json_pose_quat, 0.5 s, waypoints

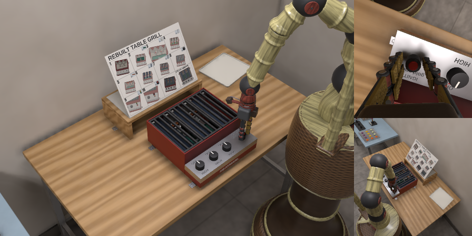R 330 228 106, -1 -1 -100, -27 96 -1, 38. Base. Camera -339 1401 1503, 48 -53 -70, -74 -67 0
{"arm": {"position": [0.330, 0.228, 0.106], "rotation": [0.004, 0.134, -0.991, 0.004], "gripper": 0.038}, "base": [0.000, 0.000, 0.000]}

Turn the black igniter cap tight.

{"arm": {"position": [0.329, 0.229, 0.106], "rotation": [0.004, 0.133, -0.991, 0.004], "gripper": 0.020}}
